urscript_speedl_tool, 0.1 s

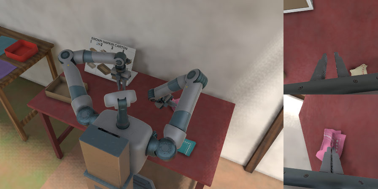R 271 1322 1224, 67 68 29, -63 73 -27, 2. L -117 1197 1260, 0 100 0, 91 0 -41, 25. Base. Camera 2158, 1 70 71, 100 -2 0

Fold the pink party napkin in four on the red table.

speedl(in_tool([0.000, 0.000, 0.000, 0.00, 0.00, 0.00]), a=5) # right
rq_move(246) # right
speedl(in_tool([0.000, 0.000, 0.000, 0.00, 0.00, 0.00]), a=5) # left
rq_move(205) # left
set_base([0.000, 0.000, 0.00])
